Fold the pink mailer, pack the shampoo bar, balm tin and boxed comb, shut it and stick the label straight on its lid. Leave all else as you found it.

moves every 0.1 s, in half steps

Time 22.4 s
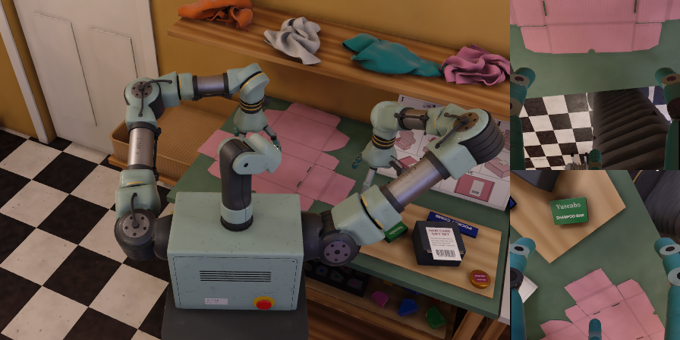C544 R590763510500600500400500501142t500418647i571541647m429541647e618672452 L502753533500600500600500499142t500582647i571459647m429459647e434699518

R498496498 L498498498
R498502498 L498502498
R498514498e499520506 L498516498e502520500
R498530498e499534506 L498530498e502534500
R498536498e499542504 L496536497e502542500
R498526498e499532504 L498526498e502532500
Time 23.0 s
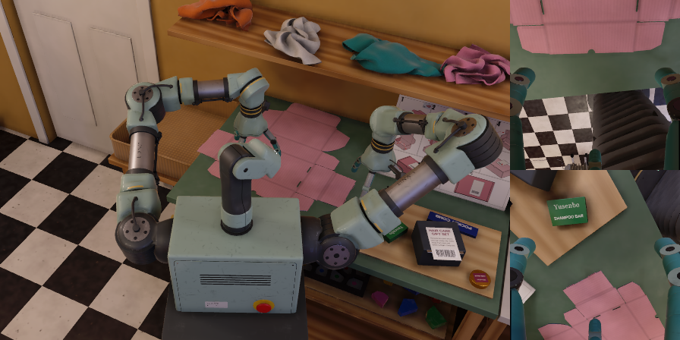C544 R590766509500600500400500501142t500418647i571541647m429541647e618676452 L502756533500600500600500499142t500582647i571459647m429459647e434703518

hold
hold
hold
L458506533517492493500
L418514571533486486500
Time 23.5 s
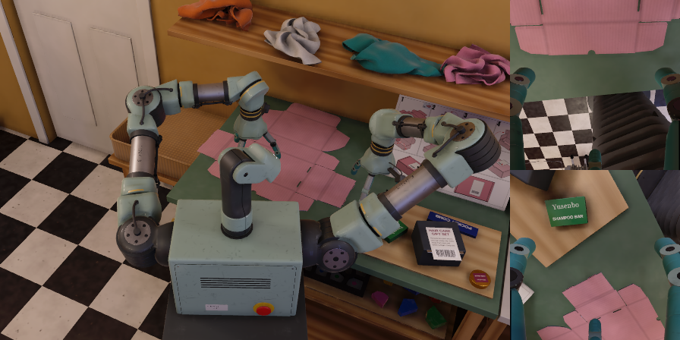C544 R590769509500600500400500501142t500418647i571541647m429541647e618678452 L502759533500600500600500499142t500582647i571459647m429459647e432705518

L383516597546480480500
L370512603549480478500
L367506598548482480500
L366502594548484482500
L362496589546486482500
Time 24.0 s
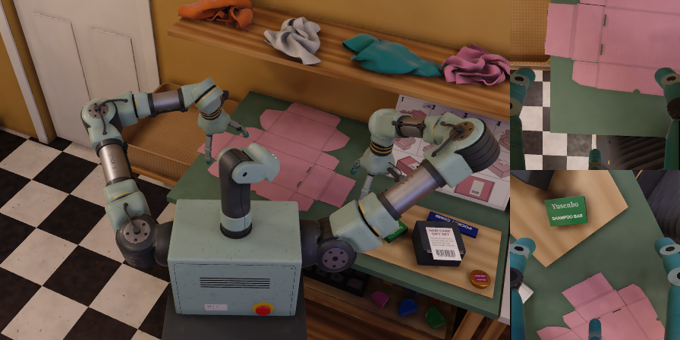C544 R590769509500600500400500501142t500418647i571541647m429541647e618678452 L476762557512593536598483510142t500582647i571459647m429459647e403713512

L359494585544488481500
L353488582544490481500
L359488573542492483500
L398490549528494489500
L445492525516496493500
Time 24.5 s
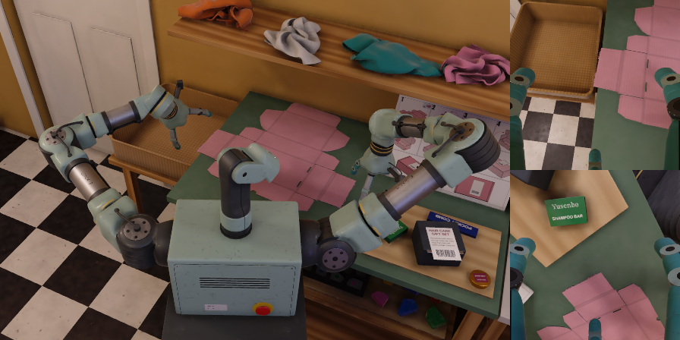C544 R590769509500600500400500501142t500418647i571541647m429541647e618678452 L447760574520576562594468510142t500582647i571459647m429459647e379724498

hold
L498498500
hold
hold
hold
hold
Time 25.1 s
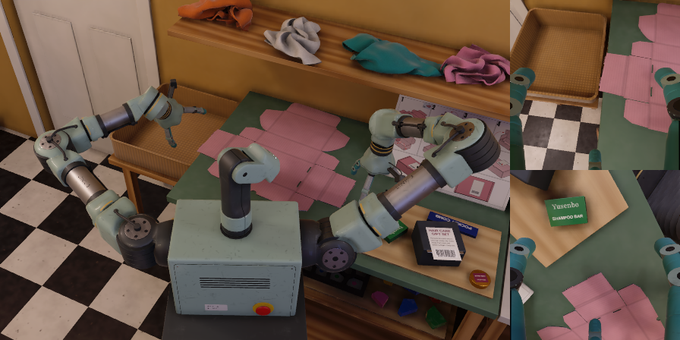C544 R590769509500600500400500501142t500418647i571541647m429541647e618678452 L445760575520574564594466510142t500582647i571459647m429459647e377725496

L499494496
hold
hold
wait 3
R502496498502502500500
R506496499504506501500
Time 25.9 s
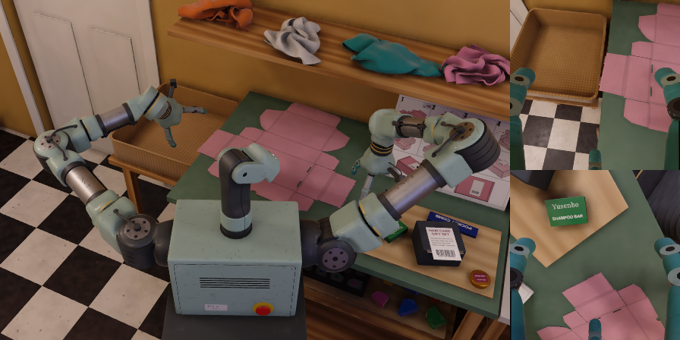C544 R590769510500600500400500501142t500418647i571541647m429541647e618678452 L445759575520574564594466510142t500582647i571459647m429459647e377725496

R513494498506510501500
R518494499508514503500
R525494498509520504500
R531494499511524506500e524524470
R536494500513528506500e529530462
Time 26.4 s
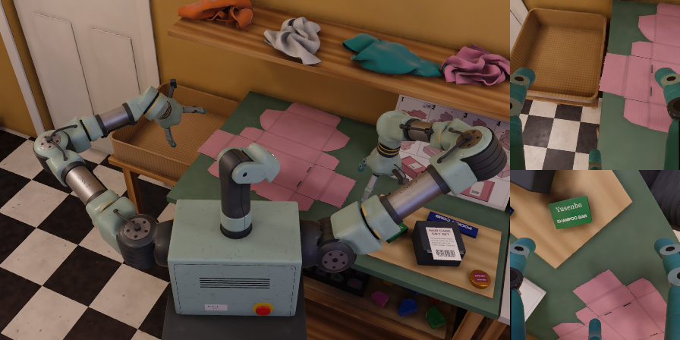C544 R594768510498600506401497512142t500418647i571541647m429541647e621680447 L445759575520574564594466510142t500582647i571459647m429459647e377725496

R538496501512532510500e532536459
R540498501514536511500e532538455
R542502501516538513500e535546453
R540506503518540515500e537556452
R538510505517542519500e539566454
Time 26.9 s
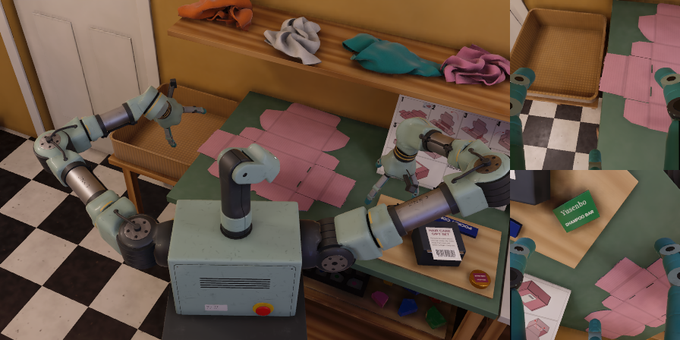C544 R603768511492598518408486536142t500418647i571541647m429541647e629689436 L445759575520574564594466510142t500582647i571459647m429459647e377725496

R533516508517542521500e538574458
R526520513516542525500e537582464
R519526518516542527500e533588473
R510530524513542529500e531596483
R498532532513540531500e530604493
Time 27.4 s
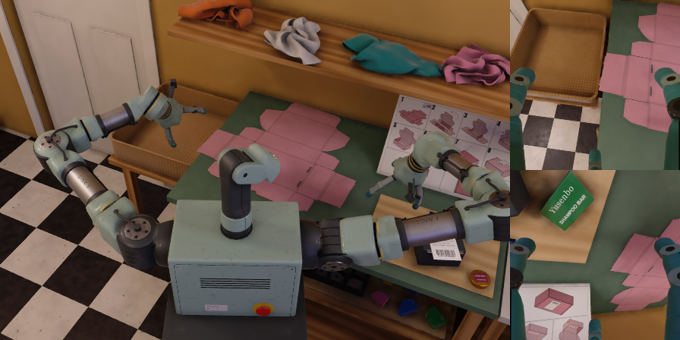C544 R608773515482593533428464560142t500418647i571541647m429541647e636707428 L445759575520574564594466510142t500582647i571459647m429459647e377725496

R484532542512536533500e525606508
R473530552512534533500e521608520
R459530560511530532500e513602539
R445524568509526532500e511598553
R432518573507522532500e504594568
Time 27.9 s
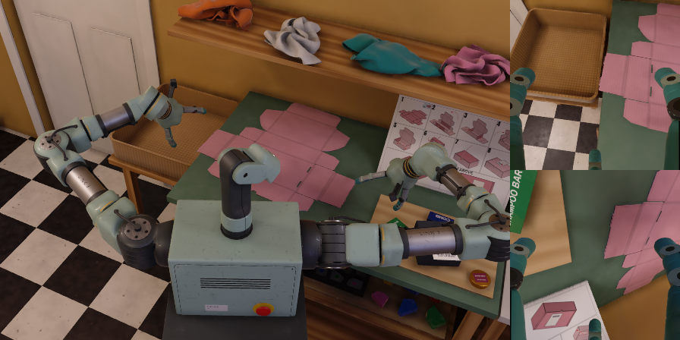C544 R602780527470584546455445571142t500418647i571541647m429541647e640728432 L445759575520574564594466510142t500582647i571459647m429459647e377725496

R421510577507518532500e496586579
R411502580505514527500e491570588
R403496580504510525500e483554596
R395490579501508518500e477540606
R391486576500504514500e470524612
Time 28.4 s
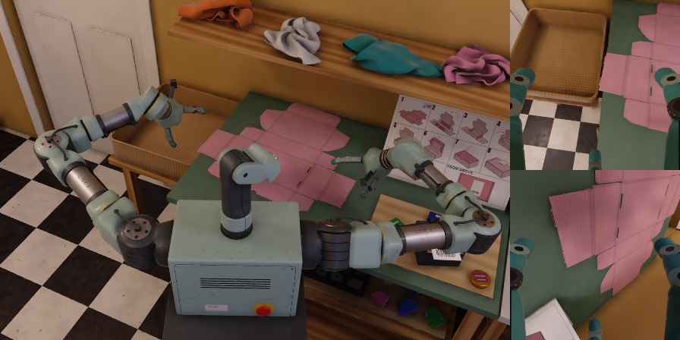C544 R584781544459575552475436573142t500418647i571541647m429541647e638742450 L445759575520574564594466510142t500582647i571459647m429459647e377725496

R392484568498502510500e467510608
R395480563499502506500e460494609 L498498498
R398474557e457482604
R403470554500502498500e456470598
R408464549503502494500e451460595
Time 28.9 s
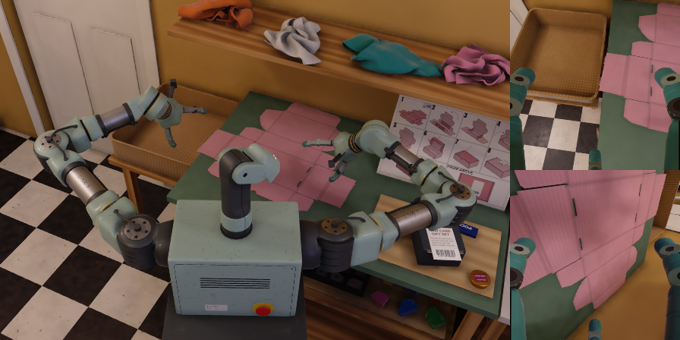C544 R562777558456574551479436574142t500418647i571541647m429541647e630741472 L445759575520574564594466510142t500582647i571459647m429459647e377725496

R417462544503502492500e450454587
R424460539504502491500e450446576 Le502500502
R435460535506502489500e452444567
R444460531506504487500e453438557
R451460526508504487500e455440549
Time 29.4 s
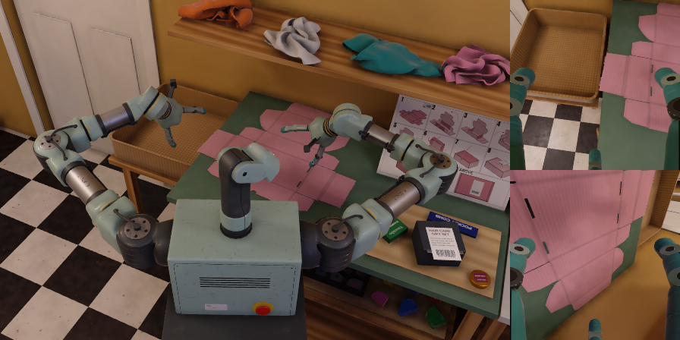C544 R546770567462575554476436573142t500418647i571541647m429541647e620729487 L445759575520574564594466510142t500582647i571459647m429459647e377725496

R459462523508504487500e456444543
R466462520508504487500e459446535
R473466517508504489500e462452530
R479470515508504491500e468458523
R484472511505504493500e473462517
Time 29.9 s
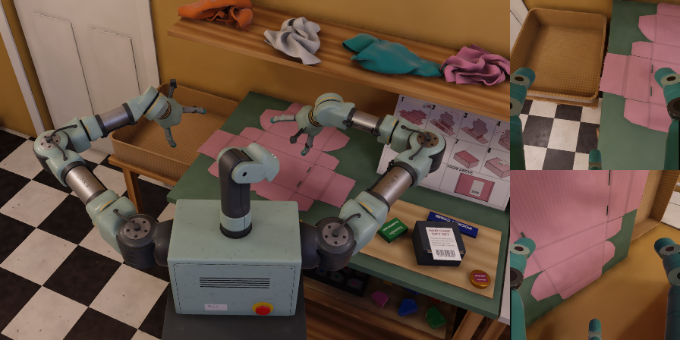C544 R539763572470575559472434570142t500418647i571541647m429541647e613718494 L445759575520574564594466510142t500582647i571459647m429459647e377725496

R488478510505504495500e475466514
R491482506503502494500e482478511
R495488503503502496500e486486508
R498492500e493496505
hold
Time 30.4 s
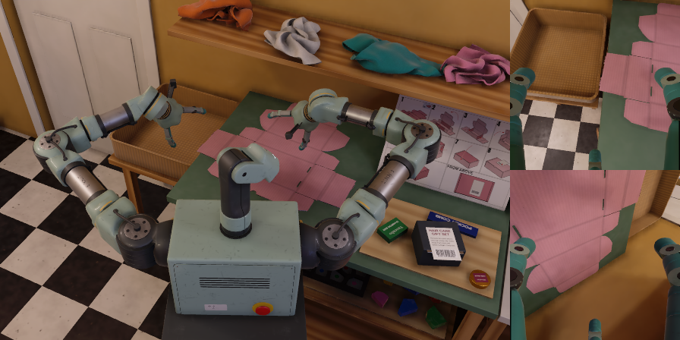C544 R537760573474575561471433569142t500418647i571541647m429541647e610713495 L445759575520574564594466510142t500582647i571459647m429459647e377725496

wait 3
R499496496
hold
hold
R501496496
hold
hold
B500502497
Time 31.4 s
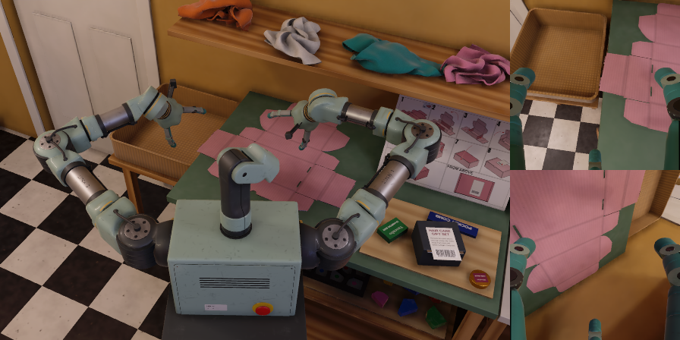C544 R537759573474574562471433569142t500418647i571541647m429541647e610713495 L445759575520574564594466510142t500582647i571459647m429459647e377725496

B501509487
B502519473
B504529460
B506538448
B507545438
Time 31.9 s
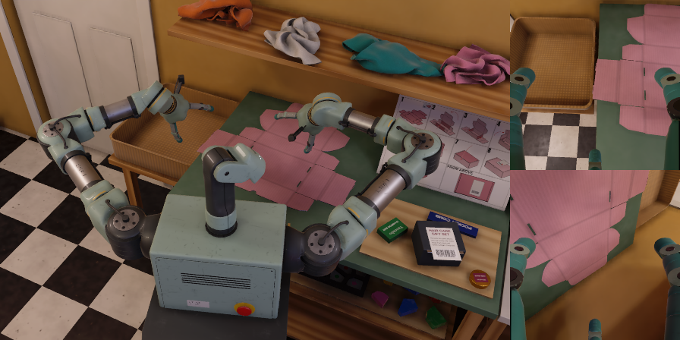C544 R542759570480574564478433571142t500418647i571541647m429541647e606712483 L451759580526574562594466501142t500582647i571459647m429459647e374725511

B507550431
B508552427
B509553426
B509552427
B508549431
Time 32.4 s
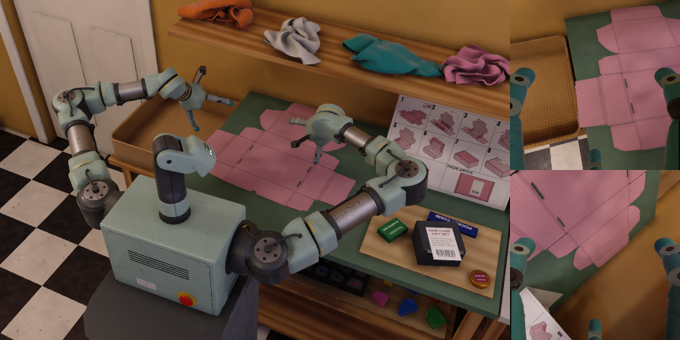C544 R553759557499574567499433574142t500418647i571541647m429541647e591713458 L469759594543574552590466474142t500582647i571459647m429459647e376725547

B507544439
B505537449
B504528460
B503519473
B501509488
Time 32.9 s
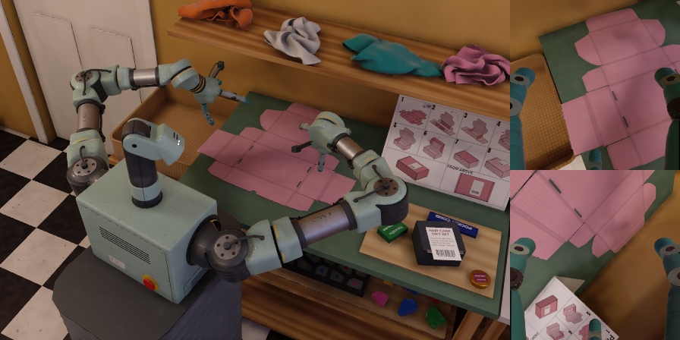C544 R558759549511574566512433573142t500418647i571541647m429541647e578713444 L481759600551574543584466459142t500582647i571459647m429459647e382725569

hold
hold
hold
hold
hold
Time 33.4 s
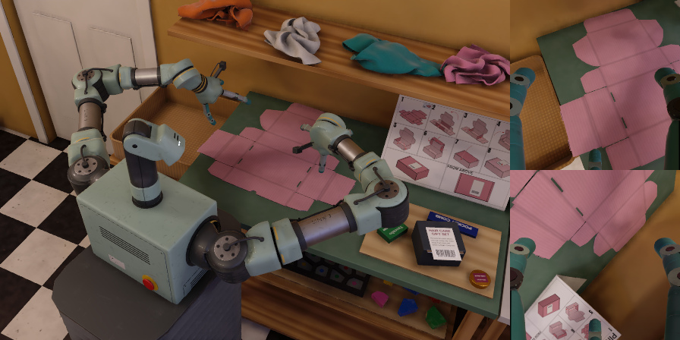C544 R559759548511574566513433573142t500418647i571541647m429541647e578713444 L482759599551574543584466458142t500582647i571459647m429459647e382725570

hold
hold
hold
R525516541 L518516536
R552536586500498500500 L535538577500498500500
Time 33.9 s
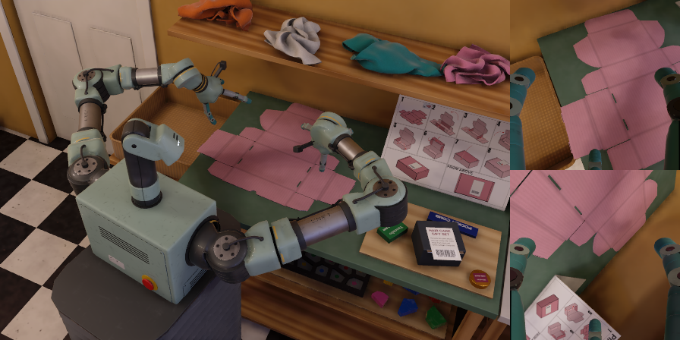C544 R561760551511574566513433573142t500418647i571541647m429541647e578713445 L483760602551574543584466458142t500582647i571459647m429459647e383726570

R572552622 L550556608
R578558634 L554562617
R575558629502498500500 L553560613502498500500
R570560620 L549560604
R559576602 L540576584
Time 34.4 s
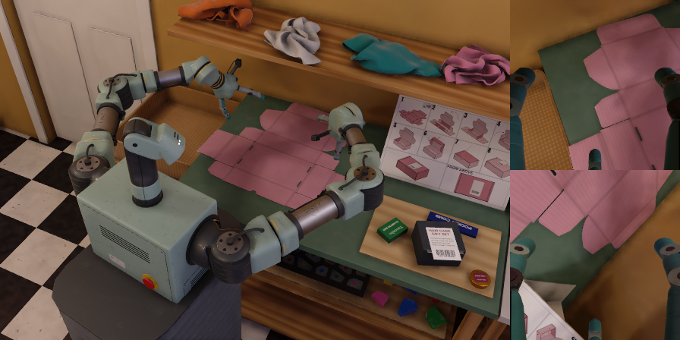C544 R577774579509575566512434574142t500418647i571541647m429541647e571725467 L495774626550575543585466459142t500582647i571459647m429459647e398733572

R548594582502500498500 L531592566
R530580550 L519576540
R514546523
hold
hold
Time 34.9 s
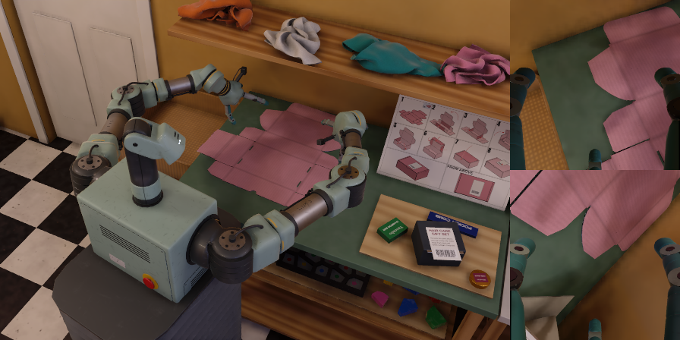C544 R582786588510574566511433574142t500418647i571541647m429541647e563736479 L498786633550574544585466459142t500582647i571459647m429459647e407741572

L498496498
hold
hold
R504514491 L507514493
R507528481e503512492 L513528486
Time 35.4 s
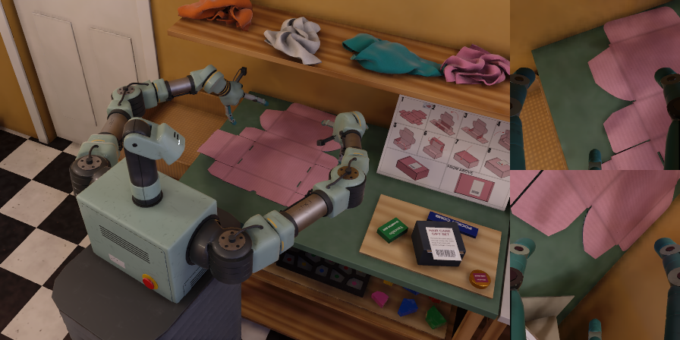C544 R582787587510574566511433574142t500418647i571541647m429541647e563737479 L499787633550574544585466459142t500582647i571459647m429459647e407741572

R507534481500502500500e503520496 L513536486
R500530488e498516502 L508530489
R495524493 L501526492
R495520495 L499518494
R495512495 L499512494
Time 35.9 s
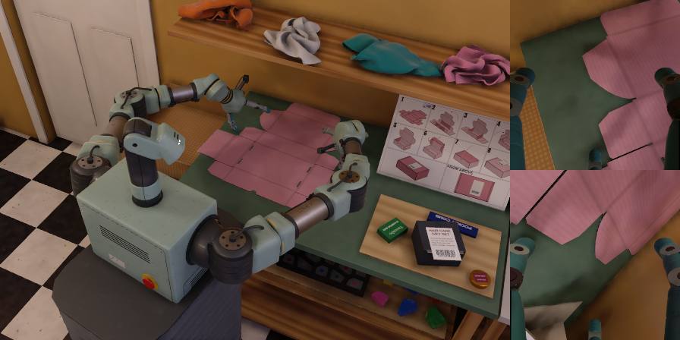C544 R583793586511574566512433573142t500418647i571541647m429541647e564739477 L500793632550574544585467459142t500582647i571459647m429459647e408745571

L499506494500502500500
hold
hold
Rt500498499
Lm498500499
R491502494t500497499 L502502490m497499499
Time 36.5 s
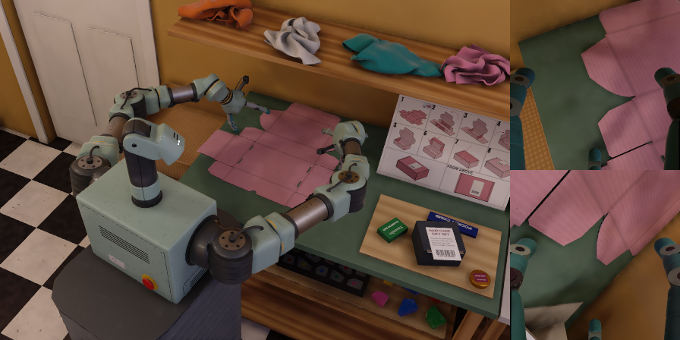C544 R583794585511575566512433574142t500420647i571541647m429541647e564739477 L500794631550575543585467459142t500582647i571459647m431459647e409746571

R477502490 L502502476
R467502480t500496499 L501502462
R463502469500498500500 L493502450500498500500m495500498
R465502457t500495498 L482502442
R465504445498498502500t500494498 L473502434498496502500m494499498
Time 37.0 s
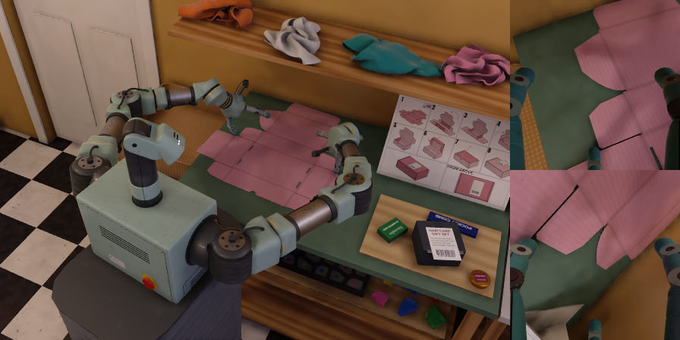C544 R578794581511575566511434574142t500420647i571541647m429541647e568737473 L499794625550575544585467459142t500582647i571459647m432459647e404745571

R462504438496498501500 L468504427495496503500m493499498
R461504432496498501500t500494498 L465504423m492500498
R460506428496498501500 L460504418495496503500
R459506424495496503500t500495498 L457506413495496503500m492501497
R457506421495496503500e523488449 L457506409495496503500e474504497
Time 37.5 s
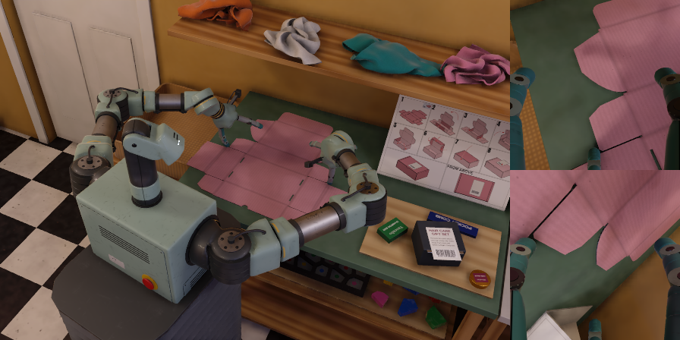C544 R570794568509577563510436576142t500419647i571541647m429541647e574734462 L492794609547577544587469462142t500582647i571459647m431459648e395744571

R455506421495496503500t500495497 L455506409495496503500e460496497
R455506421495498503500 L455506409495496503500m492500497
R455506419494498501500 L453506408495496503500
R457506419494498501500 L455506409493496503500m492498496
R459506424494496501500t500495498 L457506413495496503500m492497496
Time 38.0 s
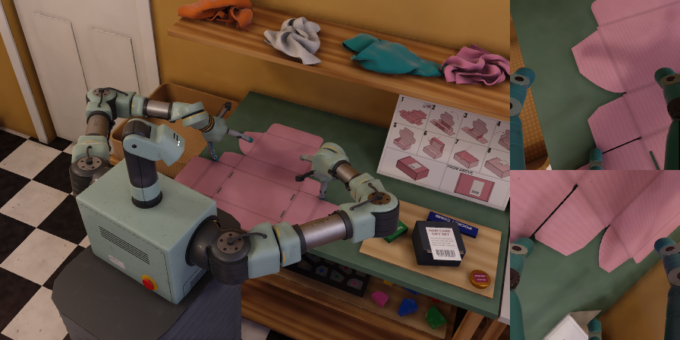C544 R561795552507579560508439579142t500417646i571541647m429541647e579731450 L483795590544579542588470464142t500582647i571459647m429461647e387743571

R460506426t500496499 L458506417495496503500
R462506430496496501500 L461506422495496503500
R465506435496498501500 L462506426495496503500m493496497
R468506441496498501500 L465506433
R475504455 L473506448498498502500
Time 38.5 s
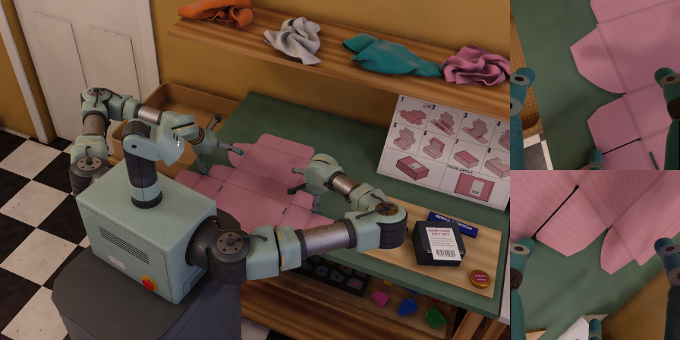C544 R554795538505582558507442581142t500418647i571541647m429541647e581731442 L475795575541581541590471467142t500582647i571459647m428460646e383742570

R484504473
hold
Lm493496496
L497504495
Lm492496496
R498498498t500502499i497498500m503498500 L496496497500500500500
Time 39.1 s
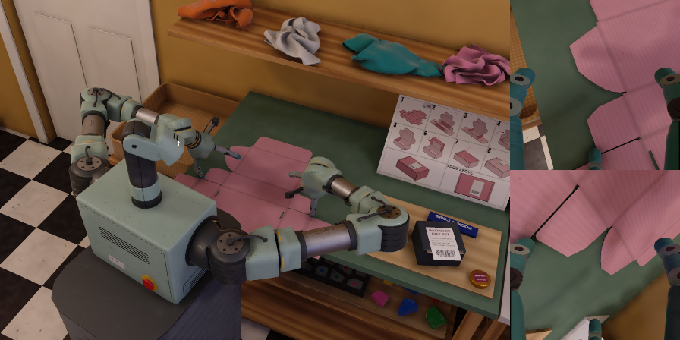C544 R552795535505582557507443582142t500418647i571541647m429541647e581731440 L473795571541582541590471468142t500582647i571459647m430460647e383742570

R505468507498500502500t500511500i490494500m510494500 L496466511497500504500m492496496
R505434515t500512500i490494500m510494500e494452513 L498434524497502508500
R478418508498506500500t500512500i491495499m509495499 L514424527491512517500m500499500
R441432491498516500500t500508500i491495499m509495499 L533442520487526526500m505502503
R399466472498526500500t500506500i490495500m510495500 L554476516481542537500m506503503
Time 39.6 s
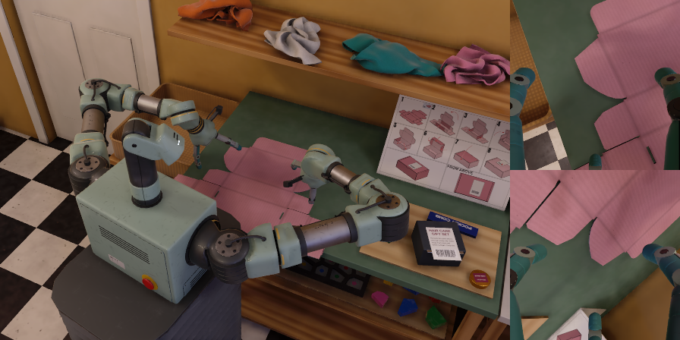C544 R549785536506583555510444582118t500433647i558533647m442533647e580722443 L475786575535587535590478464142t500582647i571459647m424456644e386733571

R377492462500534500500t500505500i489494500m511494500 L566506518478554545500
R362510455502540498500t500505500i491495500m509495500 L571524521477560549500
R358516454504542499500t500507500i496497500m504497500 L573532521477562551500
R356516452504542499500t500508500i497498500m503498500 L573534521477564551500
R364514454504540499500t500506500i499499500m501499500 L570532518477560547500
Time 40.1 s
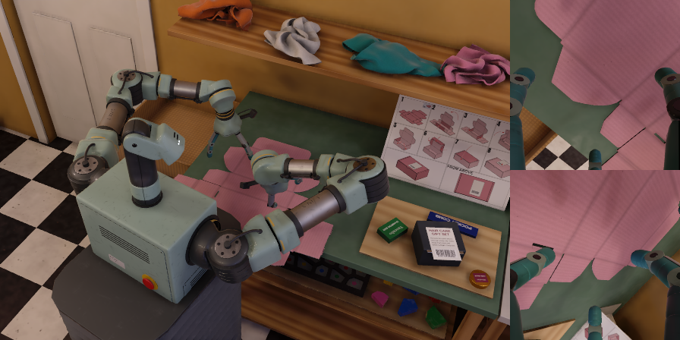C544 R522786527521583552531444577095t500442647i547527646m453527646e568714467 L489791579510599508572498431142t500582647i571459647m429459646e413726571

R405508465504528499500i489493499m511493499 L549520513484544532500
R449504481502516500500t500499500i499499500m501499500 L526508505493524517500
Rt500501500i498499500m502499500
Rt500503500i504503501m496503501
Ri503502500
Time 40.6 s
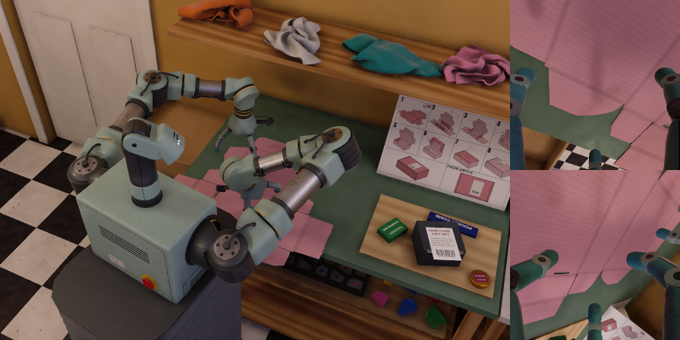C544 R510788523528582550540442571087t500446647i543525647m457525647e555708482 L495794580496600500557503418142t500582647i571459647m429459646e428725568

hold
B496499500
B485497501
L497494495 B471494503
B458491504
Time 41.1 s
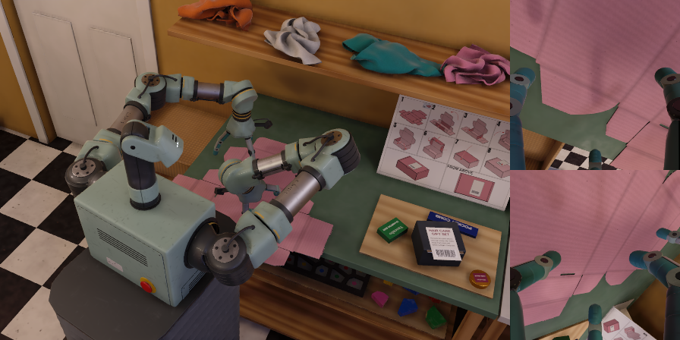C544 R508789518528582550540443572089t500448647i546526646m455526647e552708477 L493795576496600500557502418142t500582647i571459647m429459646e425725562

B448490504
B444489504
B446489505
B454490504
B465493503
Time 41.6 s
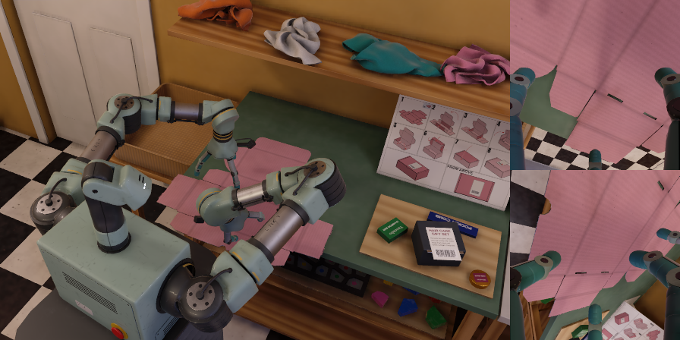C544 R496787491527582551539442572089t500448647i546526646m455526647e542708452 L479793548497600501559503419142t500582647i571459647m429459646e413725535

B480496502
hold
hold
hold
hold
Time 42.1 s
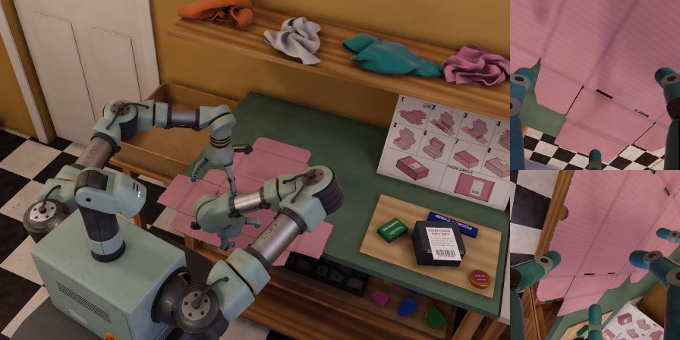C544 R494788488527582550539443572089t500448647i546526646m455526647e540709448 L478795545496600500559503419142t500582647i571459647m429459646e411725530

hold
hold
hold
hold
R500524498 L501538496
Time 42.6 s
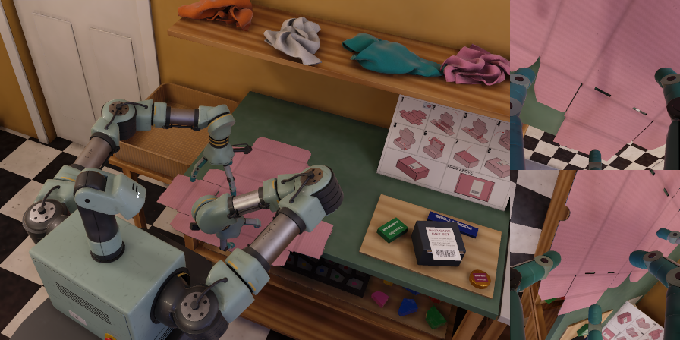C544 R494788487527582551539443572089t500448647i546526646m455526647e540708448 L477794545496600501559503419142t500582647i571459647m429459646e411725530

R499548496 L499572492
R499566496502500498500 L499584492
R498568498505498497500 L499568494
R500564500507498495500 L498552498
R501558506509496495500e509588506 L498542498
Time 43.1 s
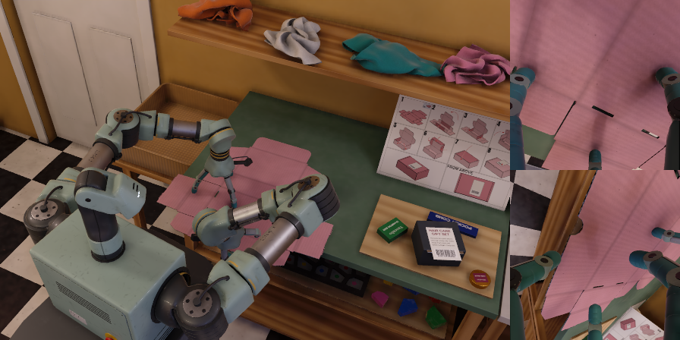C544 R494800487528581552537441571089t500448647i546526646m455526647e539720452 L478806544497600500559502419142t500583646i571459647m429459646e411733530

R508536526520494491500e522600492 L497540495
R515512541526490488500e530600477 L499538496t500498501e513522494
R520480538516486493500e537546466 Le515522495
R520458526496484501500 Lt500498501m501501501
R521444520481482507500 Lt500498501m502501501
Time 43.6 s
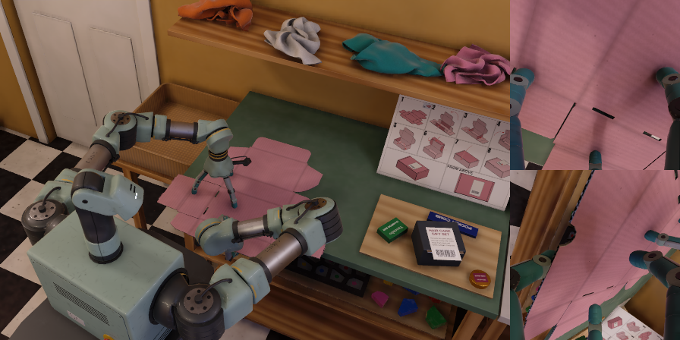C544 R496802493527574562529433568090t500445646i546526646m455526647e545733448 L478807544500600500559500419142t500583646i571458646m427459646e410735531

R522438526474480510500 Li500502501
R524440535472480511500t500505500 Lt500497502m504500502
R527444543470480511500 Lt500496502m504500502
R531454552470478511500t500506500
R532464561470478511500t500507500 Lt500495502i501503500m505500502
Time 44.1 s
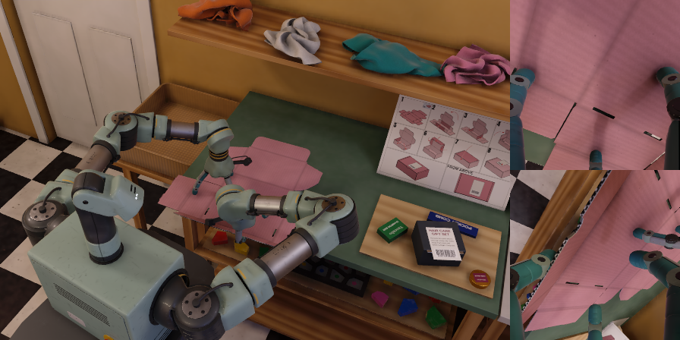C544 R501792500514587548523450584091t500444647i546526646m455526647e551721439 L478807544500600500560500420142t500584646i571458647m427459646e411735531

R535478567470478509500
R536490571468478509500t500508500 Lm505500502
R536506569468478507500t500509500 Lt500494502m506500502
R537522567469480505500t500509500
R534538563469480503500 Lt500493502i500504501
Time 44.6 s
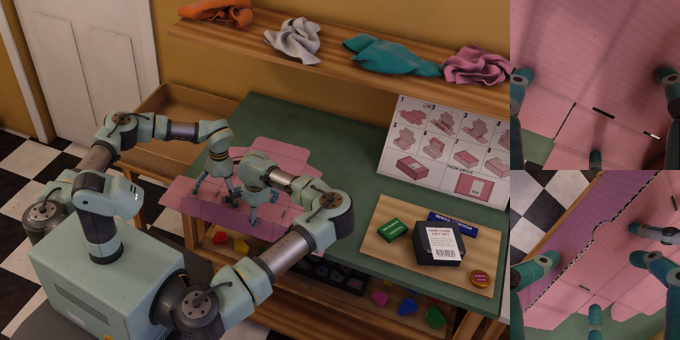C544 R508792512503596528512472595089t500447647i546526646m455526647e549721442 L478807544500600500560500420142t500584646i571458646m428459646e411735531

R531546556471480503500t500507499 Lm506500502
R520536538 Lt500493503
R511520520490492500500 Lm507501502
R508510510498496498500t500506500 Lt500492503
hold
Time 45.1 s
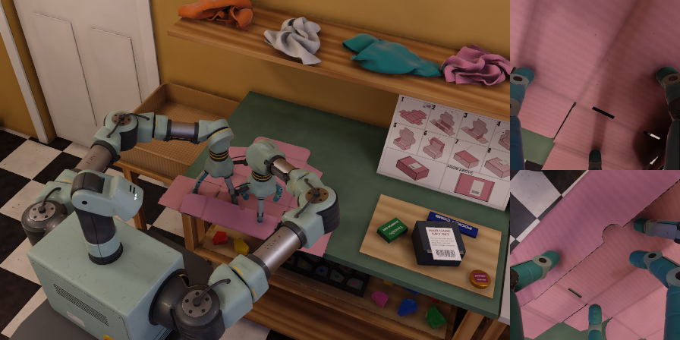C544 R511797519500599513504487599089t500446646i546526646m455526647e543726450 L478807544500600500561500421142t500584646i572459646m428459646e411735530

Rt500508501 Lt500491503i499504502
hold
R500492490513502498500t500499502i507504500m492504500 Lt500488501i491506501m510505501
R486464463527512497500t500491502i514508500m485508500 Lt500486501i489507500m512507501
R474434441535516496500t500476500i521512500m479512499 Lt500485501
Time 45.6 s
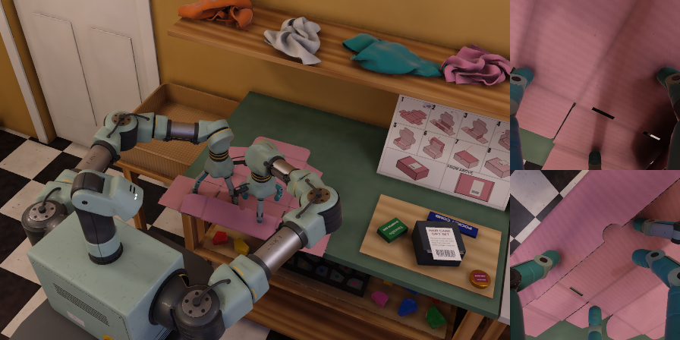C544 R510795517502598518507482598099t500445647i551529647m449529647e545724447 L478807544500600500561500420142t500584644i572458644m428459644e411735531

R469412436529506497500t500470498i519511500m480512499 Lt500483503i486509502m515509502
R476410451515488495500t500479497i513508499 L493520495501502506500t500482503i483511503m517509503
R490430476499462492500t500492499 L489480494497500506500t500481504i483512504m518510503
R502456498492442488500i502501500 L484446489489496502500t500482504i483512504m517510503
R510476510488428486500 L476434477475488493500t500487503i484510503m515509502
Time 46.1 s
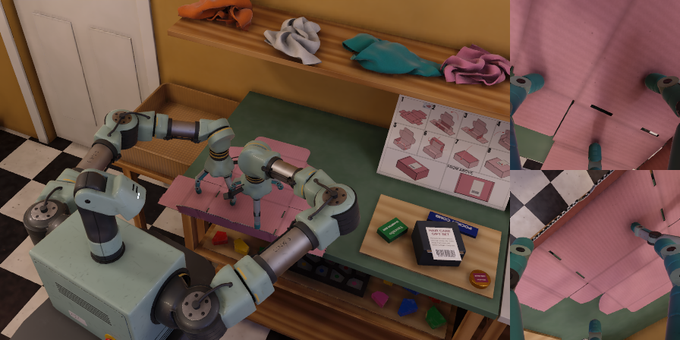C544 R507780509502596529493472596142t500417646i571541646m429541646e550713438 L477805543498600498560499420117t500568646i558466646m444468646e410733531

R512486510489420484500 L468438464460480483500t500495501i489507501m506504501
R512492510489416484500t500501500 L457466454446472474500t500497500i495503500m505503500
R514496513489416484500 L457482458437466466500t500496500i496502500m503502500
R516498515489416484500 L460488473434462462500t500494500
R515498517489416484500 L467482492434458458500t500501500i496502500m504502500
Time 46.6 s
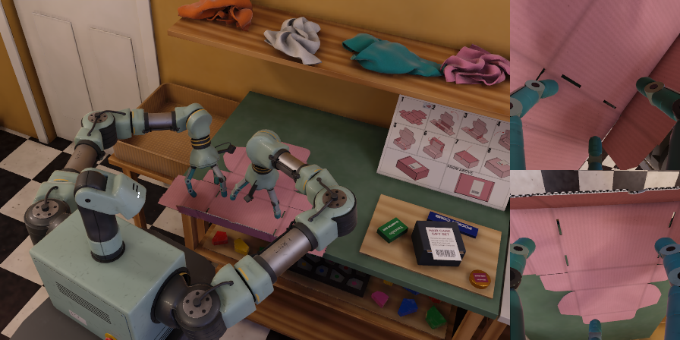C544 R510779512499598521437483576142t500418646i571541647m429541646e549717441 L471797535520591463571460441097t500560647i548472647m452473646e392739534

R516498515491416482500 L473476514437456452500t500488500i481511498m519511498
R516496513491416482500 L479472537444452449500t500496500i500501500m501500500
R516496513491416482500 L481472564451448447500i503498500m497498500
R516498513491418484500 L480472590456444448500t500501500
R514508513491422484500 L476474614463444447500i505497500m495497500
